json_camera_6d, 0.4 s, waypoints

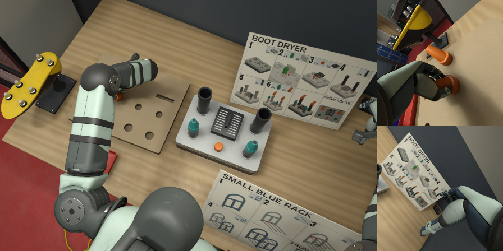R 445 -5 807, -1 35 94, 24 -91 34, 81, tips 13 -10 103, 18 89 104, 3 90 105, -11 90 102. L -274 -124 1181, 0 34 94, 100 -6 3, 29, tips 14 -19 104, 17 -60 105, 3 -61 106, -11 -57 102. Base. Camera 1124, 1 -35 -94
{"right": {"position": [0.445, -0.005, 0.807], "rotation": [-0.972, -0.223, 0.075, 0.235, -0.911, 0.340], "gripper": 0.081, "thumb": [0.013, -0.010, 0.103], "index": [0.018, 0.089, 0.104], "middle": [0.003, 0.090, 0.105], "ring": [-0.011, 0.090, 0.102]}, "left": {"position": [-0.274, -0.124, 1.181], "rotation": [-0.065, -0.938, 0.342, 0.998, -0.060, 0.025], "gripper": 0.029, "thumb": [0.014, -0.019, 0.104], "index": [0.017, -0.060, 0.105], "middle": [0.003, -0.061, 0.106], "ring": [-0.011, -0.057, 0.102]}, "base": [0.000, 0.000, 0.000]}

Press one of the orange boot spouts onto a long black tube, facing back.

{"right": {"position": [0.445, -0.006, 0.807], "rotation": [-0.972, -0.223, 0.075, 0.235, -0.910, 0.340], "gripper": 0.081, "thumb": [0.013, -0.010, 0.103], "index": [0.018, 0.089, 0.104], "middle": [0.003, 0.090, 0.105], "ring": [-0.011, 0.090, 0.102]}, "left": {"position": [-0.265, -0.145, 1.145], "rotation": [0.002, -0.939, 0.345, 1.000, 0.000, -0.006], "gripper": 0.013, "thumb": [0.013, -0.028, 0.102], "index": [0.017, -0.053, 0.104], "middle": [0.003, -0.055, 0.104], "ring": [-0.010, -0.056, 0.102]}, "base": [0.000, 0.000, 0.000]}
